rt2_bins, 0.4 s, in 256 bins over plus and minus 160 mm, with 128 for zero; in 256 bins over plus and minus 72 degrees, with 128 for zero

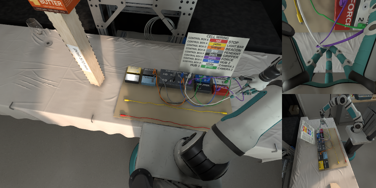R 518 -391 147, 1 3 -100, 59 -81 -2, 80, tips 0 -118 127, 112 -37 129, 7 7 147, -9 13 147, -12 -6 149. Base. Camera 6 195 870, 46 8 -88, 17 -99 0

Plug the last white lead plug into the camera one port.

0 71 146 141 126 128 128 150 128 128 128 128 128 128 128 128 128 128 128 128 128 128 128 128 128 128
